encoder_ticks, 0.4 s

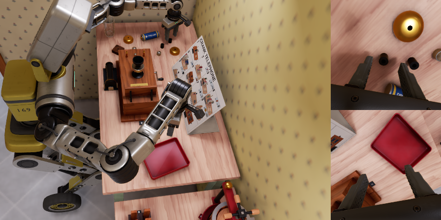R joints 120 42 -102 92 -68 97 -110, 454 -201 934, 0 0 -100, -35 -94 0, 66. L joints 98 41 -109 41 104 -86 -59, 575 428 790, 1 0 -100, -84 -54 0, 47. Torso joints 232. Base. Camera 253 -725 1844, 17 54 -83, 98 -16 10
3414,2522,883,3098,1280,3154,795,66,3167,2510,807,2513,3237,1073,1380,47,232,0,0,2048

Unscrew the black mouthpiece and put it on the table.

3457,2459,850,3108,1333,3121,1257,66,3259,2582,817,2750,3215,1027,1395,47,232,0,0,2048
